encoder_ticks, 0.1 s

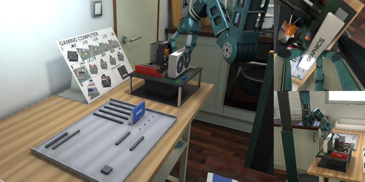R joints 78 -1 131 34 -99 152, 217 -269 206, 11 6 -99, -85 53 -6, 22, tips 0 -43 152, 6 4 153, -7 4 144. Torso joints 794. Base. Camera 434 757 488, -1 -91 -41, -100 1 0
2936,2040,3543,2437,923,3772,22,0,-43,152,6,4,153,-7,4,144,794,0,0,2048

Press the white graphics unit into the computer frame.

2928,2044,3534,2431,930,3775,25,0,-45,152,6,4,152,-9,5,145,794,0,0,2048
